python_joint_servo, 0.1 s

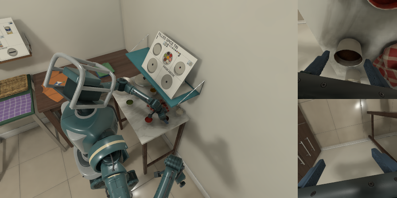R joints 89 102 -87 135 86 -83 33, 302 -388 204, 17 0 -99, 0 100 0, 110. L joints 63 21 -85 86 46 -65 52, 542 21 43, 41 -17 -89, 34 94 -2, 82. Torso joints 426. Base. Camera 46 -544 1084, 34 58 -74, 86 -50 1
right.servo_j([1.557, 1.779, -1.525, 2.359, 1.506, -1.447, 0.581])
right.gripper.move(0.110)
left.servo_j([1.107, 0.361, -1.484, 1.502, 0.797, -1.138, 0.900])
left.gripper.move(0.082)
torso.move(0.426)
base.move(0.000, 0.000, 0.000)

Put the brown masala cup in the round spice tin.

left.servo_j([1.102, 0.358, -1.485, 1.494, 0.794, -1.132, 0.899])
left.gripper.move(0.057)
